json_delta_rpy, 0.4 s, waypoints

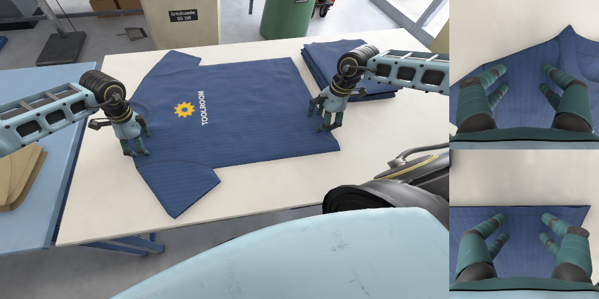R 375 -495 26, 0 0 -100, -97 25 0, 54, tips 19 -35 131, 19 35 131, -19 35 131, -19 -35 131. L 526 79 24, 0 0 -100, 97 -25 0, 54, tips 19 35 131, 19 -35 131, -19 -36 131, -19 35 131. Base. Camera 116 -29 542, 47 -21 -86, -40 -92 0

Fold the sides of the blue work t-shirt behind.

{"right": {"position": {"x": -0.3, "y": 0.1, "z": -8.5}, "rotation": {"roll": -0.2, "pitch": 0.1, "yaw": -0.1}, "thumb": {"thumb_x": 0.0, "thumb_y": 0.9, "thumb_z": 0.0}, "index": {"index_x": 0.0, "index_y": 0.4, "index_z": 0.0}, "middle": {"middle_x": 0.0, "middle_y": 0.4, "middle_z": 0.0}, "ring": {"ring_x": 0.0, "ring_y": -0.4, "ring_z": 0.0}}, "left": {"position": {"x": 0.1, "y": -0.2, "z": -8.9}, "rotation": {"roll": 0.0, "pitch": 0.1, "yaw": -0.4}, "grip": 0.49, "thumb": {"thumb_x": 0.0, "thumb_y": -0.4, "thumb_z": 0.0}, "index": {"index_x": 0.0, "index_y": -0.4, "index_z": 0.0}, "middle": {"middle_x": 0.0, "middle_y": -0.4, "middle_z": 0.0}, "ring": {"ring_x": 0.0, "ring_y": 0.4, "ring_z": 0.0}}}
